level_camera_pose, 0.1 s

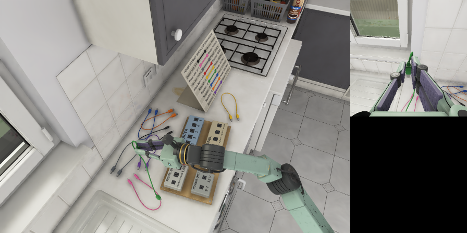R -155 744 450, -91 27 31, 32 0 95, 12. Base. Camera 1197, -5 79 61, 100 6 0
R461686362409527531532500595012 B500500500

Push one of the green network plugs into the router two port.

R461686362409527531532500595000
